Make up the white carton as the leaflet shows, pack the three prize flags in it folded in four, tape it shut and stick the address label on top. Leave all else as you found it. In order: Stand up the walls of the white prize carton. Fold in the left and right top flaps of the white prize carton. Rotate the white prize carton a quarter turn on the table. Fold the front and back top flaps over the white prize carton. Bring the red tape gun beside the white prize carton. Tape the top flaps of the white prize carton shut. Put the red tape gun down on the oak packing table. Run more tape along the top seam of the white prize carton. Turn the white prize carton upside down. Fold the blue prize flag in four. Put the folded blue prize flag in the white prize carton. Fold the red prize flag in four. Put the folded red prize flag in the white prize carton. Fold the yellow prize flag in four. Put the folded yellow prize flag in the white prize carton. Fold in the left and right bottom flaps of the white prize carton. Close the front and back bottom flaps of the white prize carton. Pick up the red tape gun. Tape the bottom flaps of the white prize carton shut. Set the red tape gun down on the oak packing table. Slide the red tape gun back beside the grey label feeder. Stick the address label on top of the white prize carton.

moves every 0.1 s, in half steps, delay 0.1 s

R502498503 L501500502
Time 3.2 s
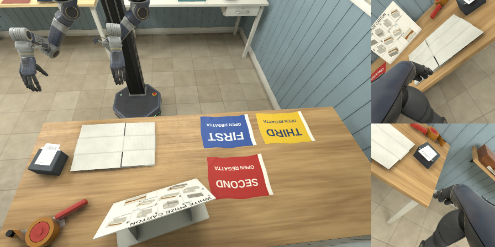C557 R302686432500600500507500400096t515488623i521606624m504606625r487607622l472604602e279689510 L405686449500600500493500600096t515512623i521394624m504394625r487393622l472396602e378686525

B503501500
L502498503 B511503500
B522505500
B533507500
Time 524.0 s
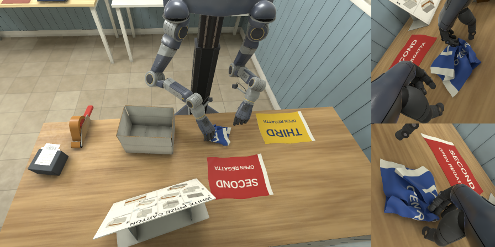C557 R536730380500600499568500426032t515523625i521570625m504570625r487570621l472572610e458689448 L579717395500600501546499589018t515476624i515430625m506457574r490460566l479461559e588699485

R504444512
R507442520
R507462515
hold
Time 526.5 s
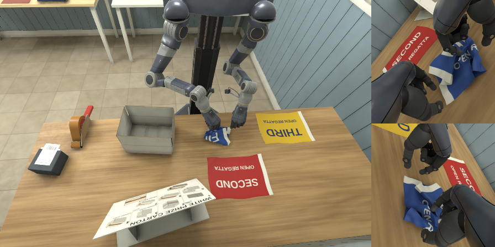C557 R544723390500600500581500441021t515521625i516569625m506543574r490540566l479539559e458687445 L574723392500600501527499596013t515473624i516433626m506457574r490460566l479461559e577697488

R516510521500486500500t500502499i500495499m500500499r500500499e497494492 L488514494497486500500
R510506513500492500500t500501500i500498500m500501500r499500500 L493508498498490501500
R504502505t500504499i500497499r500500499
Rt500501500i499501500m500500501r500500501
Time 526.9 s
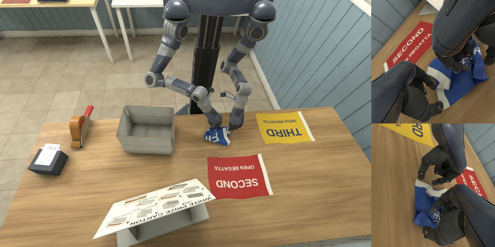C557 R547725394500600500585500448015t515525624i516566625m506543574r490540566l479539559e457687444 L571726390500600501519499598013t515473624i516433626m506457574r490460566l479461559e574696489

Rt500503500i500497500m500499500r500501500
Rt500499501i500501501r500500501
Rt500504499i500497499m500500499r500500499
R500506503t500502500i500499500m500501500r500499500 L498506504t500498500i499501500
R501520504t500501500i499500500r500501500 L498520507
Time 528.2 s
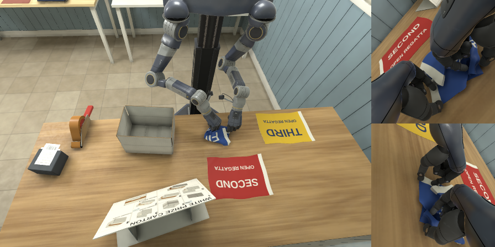C557 R547733394500600499585499448011t515529624i515564625m507544574r490540567l479539559e458688447 L571733392500600500519500598011t515472624i515434626m506457574r490460566l479461559e571694493

R500502503 Li501502499
Ri500502500
R500502503 L501502504
Rt500504500i501496500 Lt500495500i500504500
R500500503i500497500 Li500503501
Rt500504500i500496500 Lt500495500
Rt499504500i500495500 Lt500495500i500505500
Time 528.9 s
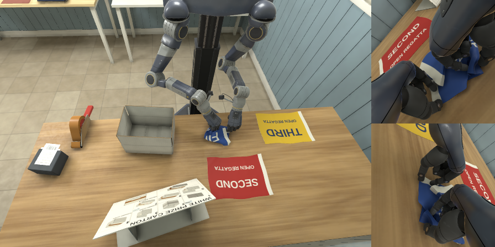C557 R547732394500600499585500448007t515531624i516562625m506544574r490540567l479539559e458688447 L571733392500600500519500598006t515468624i516437625m506457574r490460566l479461559e570694493

L501502502t500496500i501506500
Rt500504500i501495500 Lt500495500i501506500
Rt500504500i501494500 Lt500495500i501506500
Rt500504500i501494500 Lt500495500i501507500
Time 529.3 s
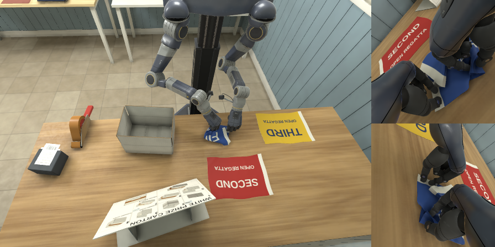C557 R547732394500600500585500448001t515535624i516559626m506544574r490540567l479539559e458688447 L571733392500600500519500598000t515463625i516442626m506457574r490460566l479461559e571694493

Rt500504500i501493499 Lt500495500i501507499
Rt500505500i501492498 Lt500494500i501507498
Rt500506500i501492498 Li501506498
Ri500497499 Lt500495499i500502499
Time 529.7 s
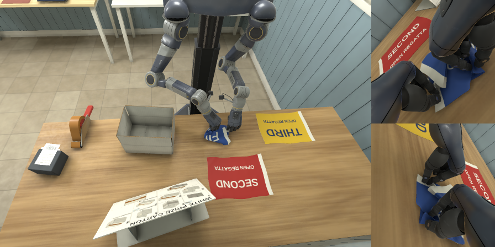C557 R547732394500600499585500448000t515537625i516555626m506544574r490540567l479539559e458688447 L571733392500600501519499598000t515458625i517448626m506457574r490460566l479461559e571694493

R501500502t501509497i502492497r500500499 Lt501493497i501508498m500500499r500500499
Rt501514495i502486495m500500497r500500497l500501498 Lt501486495i502515494m500500497r500500497l500500497
Rt501518493i503481493l501500497 Lt502483494i503518493l501500497
R498502501m500500497r500500497l501500497 Lm500500497r500500497
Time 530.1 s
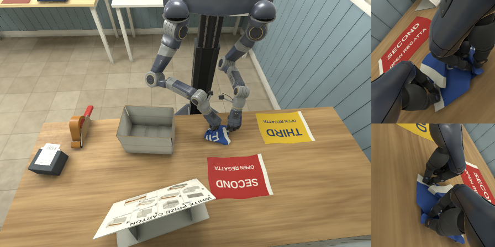C557 R547732394500600500585500447000t515539625i516554626m506544573r490540565l479539559e458688447 L571733392500600501519499598000t515457625i517448626m506457573r490460565l479461559e571694493

Rm500500497r500500497l501500497 Lt502483494m500500497r500500497l501499498
Rm500500497r500500497 Lm500500497l501500498
Rm500500497r500500497l500500498 Lm500500497r500500497l500500498
Rm500500497r500500497l500500498 Lm500500497l500500498
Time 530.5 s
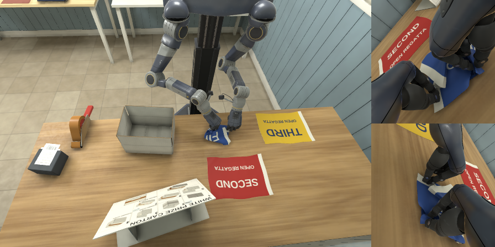C557 R547732394500600500585500448000t515539625i516553626m506544569r490540561l479539555e458688447 L571733392500600501519499598000t514457625i517449626m506457569r490460561l479460555e571694493

Rm500500497l500501498 Lm500500497r500499497l500500498
Rm500500497r500501498 Lm500500497l500499498
Rm500500497r500501498l500501499 Ll500499498
Rl500501499 Lt503485495i503515494l500500499
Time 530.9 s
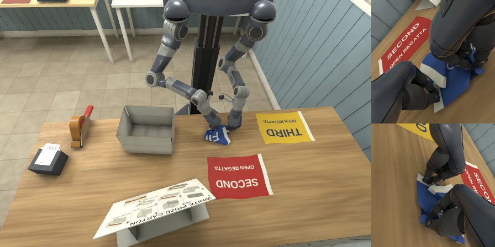C557 R547732394500600500585500448000t515539625i516553626m507544565r491540558l479540552e458688447 L571733392500600501519499598000t514457625i517449626m506457565r490459558l479460552e571694493

Rm500501498r499501499 Lt502498498i501503498m500500503r500501502l500500502
Rr499501499l500501499 Lt501514500i497485501m500500506r500501504l500501503
Lt501519499i498480500m500500506r500500508l500501507
Rr500501499 Lt501521499i497479499m500500506r499499505
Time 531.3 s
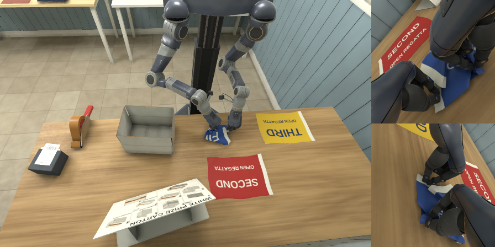C557 R547732394500600500585500448000t515539625i516553626m507545563r490541557l479541551e458688447 L571733392500600501519499598000t515460625i517446625m506457567r491460560l478460554e571694492

Rr500502499 Lt500515499i498482499m500500502r499499503
Lt500505500i498488499m500500502r500500502
Li498493499m500500502
L501490502500504500500t500498500i499497500
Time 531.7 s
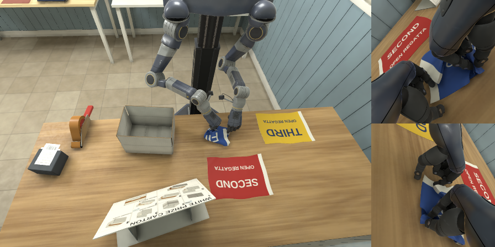C557 R547732394500600500585500448000t515539625i516553626m507545563r490543556l478541551e458688447 L571733392500600501519499598025t515480624i515424624m506457572r490459565l478461559e571694493

L502470503500510500500i499500500
L501464504500516500500t500499500i501505501
L502476506498524501500i501506501
R497500502500502500500 L503490508498530501500i501506501
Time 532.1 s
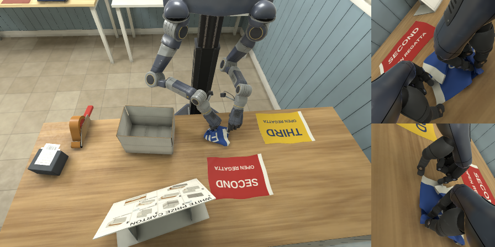C557 R547732394500600500585500448000t515539625i516553626m507545563r490543556l478541551e458688447 L571728393500600501529499596023t515478624i514424625m506457574r490460566l478461559e576696490

R492498506500510500500 L502492506500532500500
R486496508500516500500 L504494505500530500500
R484496509500518500500 L505494506500530500500
R484494509500518500500 L503494508500532500500
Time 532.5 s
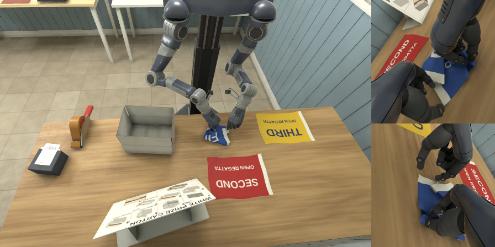C557 R545732395500600500581500442000t515539625i516553626m507545563r490543556l478541551e458690451 L572726393500600500548500588021t515478624i515428625m506457574r490460566l478461559e583698488

R484494509500516500500 L503494508500532500500
R486494508500516500500 L503494508500530500500
R486494508501518502500 L502494506500530500500
R484494509501518502500 L502494506498532501500
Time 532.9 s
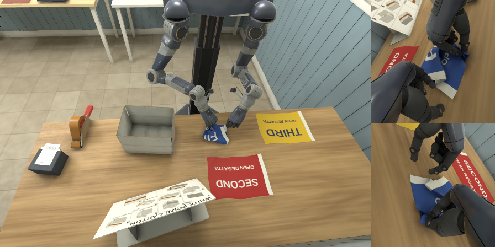C557 R542731396500600500573500432000t515539625i516553626m507545563r490543556l478541551e458692458 L572725394501600500568499574021t515478624i515428625m506457574r490460566l478461559e593699484

R484496509500516500500 L503494508500532503500e559498475
R488496507500514500500 L502494506501524502500e551496478
R494496505 L502496503500512500500
hold
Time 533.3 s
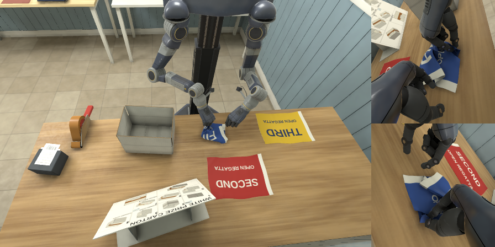C557 R538730398500600500563500422000t515539625i516553626m507545563r490543556l478541551e458692462 L573724395500600500583500556021t515478624i515428625m506457574r490460566l478461559e605699478

hold
hold
R498500501502508493500 L491500504500508500500i500501500
R497500500503518485500 L482502506500516500500t500495499i501506499m500500499r500500499l501500499
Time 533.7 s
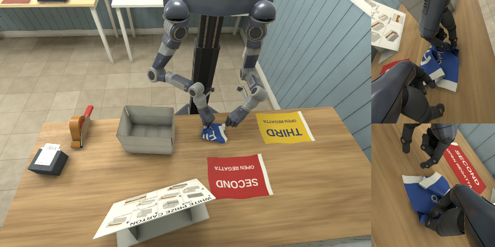C557 R538730398502600501561500421000t515539625i516553626m507545563r490543556l478541551e458692463 L572724396500600500585500553021t515478624i515428625m506457574r490460566l478461559e606699478

R497498502504520482500 L476502505500520500500t500499500i500502500m500499500l501500500
R497498502504520482500 L476502505500522500500t500494499i501506499m500500499r500500499l500500499
R496498501505520484500 L476502505500520500500t499501501i499498501m500500501r500500501l500500501
R496498501505520484500 L476502505500520500500r500500501
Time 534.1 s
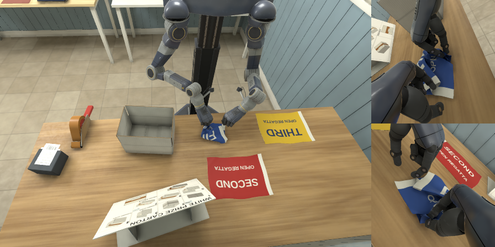C557 R538730398515599503549495413000t515539625i516553626m507545563r490543556l478541551e457692467 L568724396500600500591500541014t515474624i516433625m506457573r490460565l479461559e610698475

R497500502507522482500 L478502507500520500500t500503501
R497500502504522482500 L478500507500520500500t500501500i500499500
R497498502504520482500e485492514 L476500505498522501500
R496498501505518484500e481490505 L479502506498520501500
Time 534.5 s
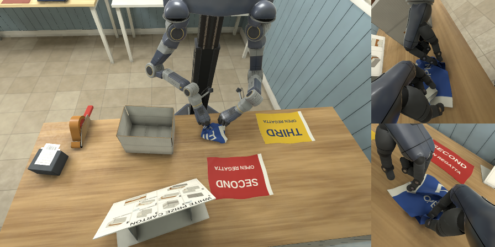C557 R538730398528596503533493406000t515539625i516553626m507545563r490543556l478541551e455691471 L562725397501600500597499526018t515477625i515430626m506457574r490460566l479461560e615696469

R498500501503510490500 L488500504500510500500
hold
hold
R500498503
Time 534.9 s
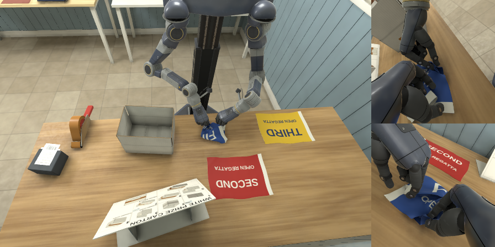C557 R538730398534594503527493404000t515539625i516553626m507545563r490543556l478541551e452690472 L560725398500600500598500519019t515477624i515430626m506457574r490460566l479461560e616695466

L500502503
L498514501
L500528500
L501534502
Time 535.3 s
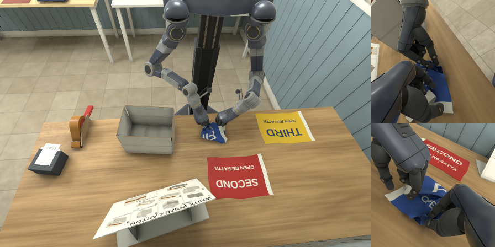C557 R538729398534594503527493404000t515539625i516553626m507545563r490543556l478541551e452690472 L560727398500600500598500519019t515477624i515430626m506457574r490460566l479461560e616695467

L500532503
L500520503
hold
L501502502500502500500
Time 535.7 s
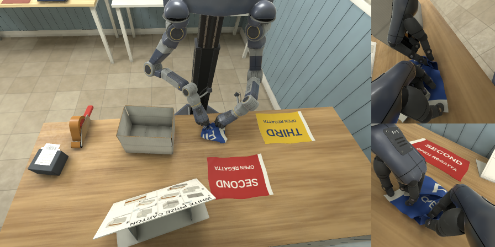C557 R538729398534594503527493404000t515539625i516553626m507545563r490543556l478541551e452690472 L560733398500600500598500519018t515477624i515430626m506457574r490460566l479461560e614696469

hold
R501500502500502500500
hold
R498498501500500500500
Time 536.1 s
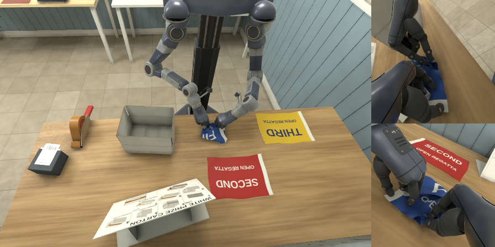C557 R538729398534594502526493404000t515539625i516553626m507545563r490543556l478541551e452690472 L560733398500600500598500518018t515477624i515430626m506457574r490460566l479461560e614696469

R498498501
hold
R501500502 Li500500499
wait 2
L500502503
Lt500496499i500501500r500500499
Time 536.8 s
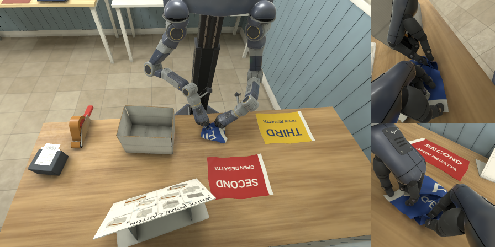C557 R538729398534594503527493404000t515539625i516553626m507545563r490543556l478541551e452690472 L560733398500600500598500518019t515477624i515429625m506457574r490460566l479461560e614696469

Lt501491498i501506499m500500498r500500498l500500498
L501504502t501486497i501511498m500500497r500500497
Li501512498m500500497r500500497l501500497
Lt501492498m500500497r500500497
Lt500494499i501506499m500500497r500500497l501499497
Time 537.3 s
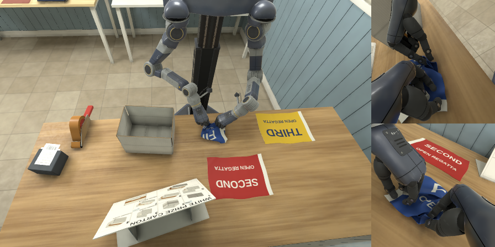C557 R538729398534594503527493404000t515539625i516553626m507545563r490543556l478541551e452690472 L560733398500600500598500518002t516464622i516438623m506457571r490460564l479461557e614696469

L500502503t500495499i501505499m500500497r500500497
Li501505499m500500497r500500497l500500498
L501502502t500496499i500505499m500500497r500500497l500500498
L501504502m500500497l500500498
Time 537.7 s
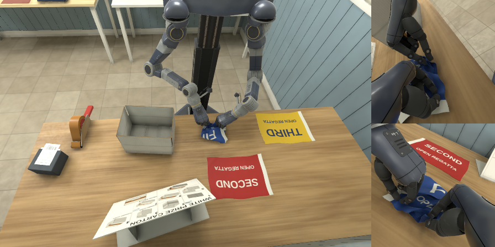C557 R538729398534594503527493404000t515539625i516553626m507545563r490543556l478541551e452690472 L560734398500600500598500518000t516459621i517444622m507457568r491460560l479460554e614696469

Lt500496499i500504499m500500497r499499498l500499498
Lt501495499i501505499m500499498
Lm500499498r500499499l500499499
Lt501495499i501505499m500499499r500499499l500499499
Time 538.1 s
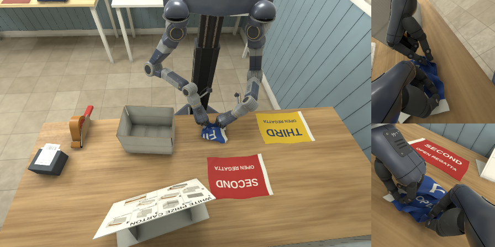C557 R538729398534594503527493404000t515539625i516553626m507545563r490543556l478541551e452690472 L560734398500600500598500518000t515458621i517445623m507456564r490459557l479459552e614696469

L502504503t501494499m500499499
Li500506498r500499499
Lt501494498i501507498r500499499
L501504502t501493498
hold
Li501507498
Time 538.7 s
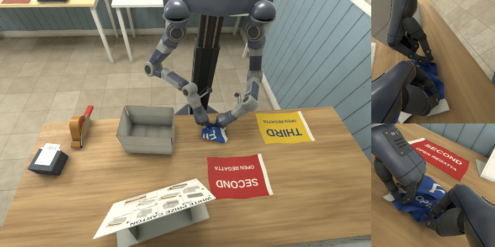C557 R538729398534594503527493404000t515539625i516553626m507545563r490543556l478541551e452690472 L560733398500600500598500518000t515458622i517445623m507455562r490458556l478458551e614696469

R501494502 L502500503i501508497
R500482503 L505488504
R500472503 L507476502t501494498
R500470503 L506468501r499499500
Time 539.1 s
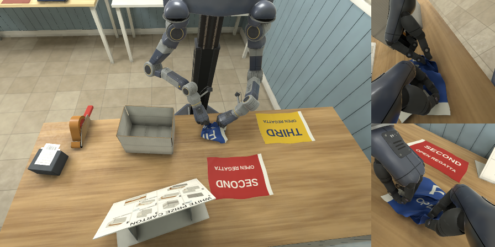C557 R538727398534594503526493404000t515539625i516553626m507545563r490543556l478541551e452690472 L561732398500600500598500518000t515456622i517447623m507455562r490458556l478458551e614696469

R501470502 L504468502i501507498
R501472502 L504472502t500501502i499497502m500501512r500502510l501503509
Li499498502
L501496502t501500502i500500502
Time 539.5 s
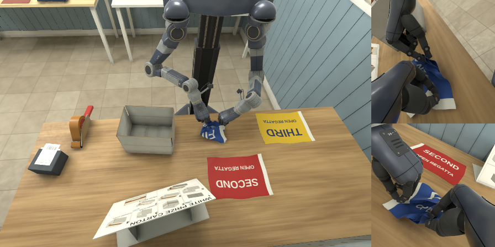C557 R538721398534594502527493404000t515539625i516553626m507545563r490543556l478541551e453690471 L562726398500600500598500518000t514458623i516444625m507457569r490459561l479461556e616695467

Li500503501
L501498502t501506500i500499500
R498508501 L514492502t500515500i499489499
R497518502 L530486503t500517500i499483500
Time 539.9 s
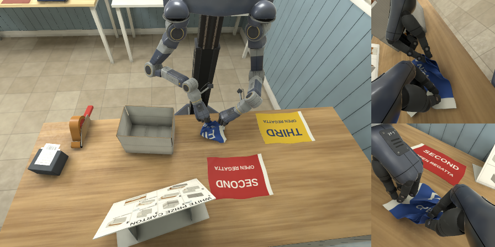C557 R538721398534594503527493404000t515539625i516553626m507545563r490543556l478541551e453690471 L562725398500600500598500518000t515461625i516444626m507456574r490459566l479461560e616695467

R494522502 L535484503t500513500i499488500
R494522502 L537482502
R494522502 L537482502
R494522502 L535484503
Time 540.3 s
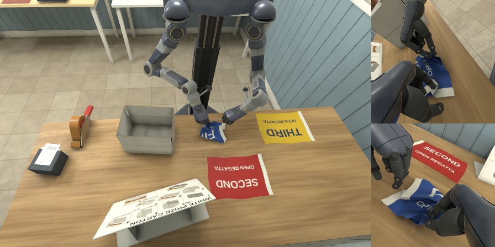C557 R537726398534594503527493404000t515539625i516553626m507545563r490543556l478541551e451689472 L570722398500600500598500518018t515476625i515430626m507456574r490459566l479461560e617695468

R497514502 L522490503
hold
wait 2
Li500498500
Lt500507501i500490501m499500507r500501504
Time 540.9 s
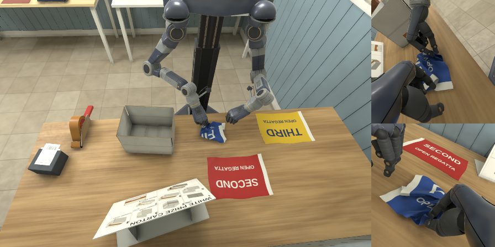C557 R536729398534594503527493404000t515539625i516553626m507545563r490543556l478541551e450689472 L574720398500600500598500518018t515476625i515430626m507456574r490459566l479461560e619695469

Lt500520502i502481502m498490531r499501522l501502511
Lt500530500i504472500m496462547r497477548l499492535
Lt500527497i503475497m498447540r496449550l495462547
Li504485496m500452518r498438530l491435529
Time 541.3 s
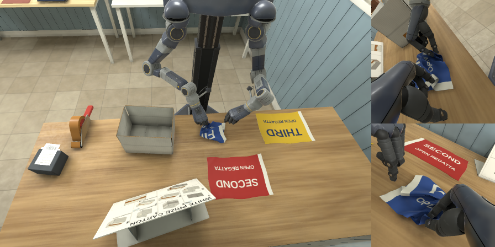C557 R536729398534594503527493404000t515539625i516553626m507545563r490543556l478541551e450689472 L574720398500600500598500518053t515495626i517410628m505445608r489459593l480464575e619695469

Lt500508498m501473502r500463508l494445505
Lm500487499r501482498l499476495
Lr501491498l501493497
Lt500495501i500503500m500507500r500502499l500518505
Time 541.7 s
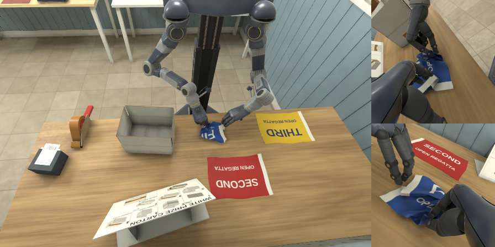C557 R536729398534594503527493404000t515539625i516553626m507545563r490543556l478541551e450689472 L574720398500600500598500518096t515512623i521398626m504396625r487400623l472400604e619695469

Lt500489501i500509500m500512500r500511500l500515505
Lt500486501m500512500l500505502
Lt500487500i501505498m500512500r500511500l500503500
Lt500488500i500507499m500512500r500511500l500512500
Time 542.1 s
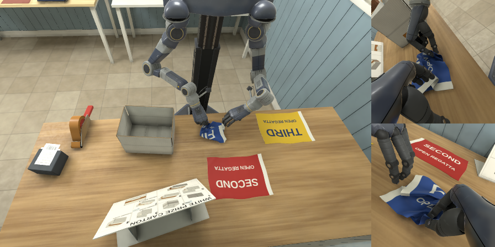C557 R536729398534594503527493404000t515539625i516553626m507545563r490543556l478541551e450689472 L574720398500600500598500518080t515502624i521408626m504405625r488406622l472413609e619695469

Lt500487500i500511500m500512500r500511500l500514501
Lt500488500i500512500m500512500r500511500l500506500
Lt500489500i500512500m500511500r500511500l500503500
Lt500492500i500505500m500505500r500505500
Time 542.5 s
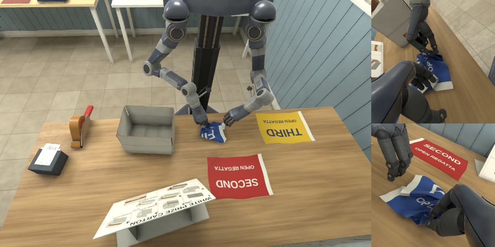C557 R536729398534594503527493404000t515539625i516553626m507545563r490543556l478541551e450689472 L574720398500600500598500518051t515486624i521419626m504420625r488420622l472424609e619695469

Lt500498500i500505500m500504500r500504500
Lt500502500i500501500m500501500
Lt500497499i500504499m500503499
L494500502t500499500i500501500m500501500
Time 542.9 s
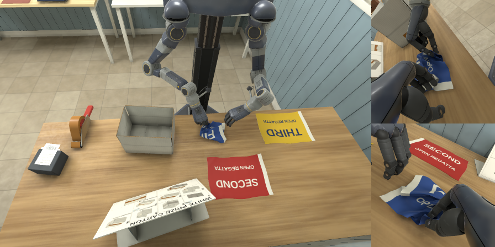C557 R536729398534594503527493404000t515539625i516553626m507545563r490543556l478541551e450689472 L574720398500600500598500518039t515481624i521426625m504427625r488427622l472426609e619695469

L476506505500504500500t500494500i500503500m500502500
L460514510500510500500t500501500i500499500m500499500
L454516510500512500500t500501500i500501500m500499500
L454516510500510500500t500501500i500499500
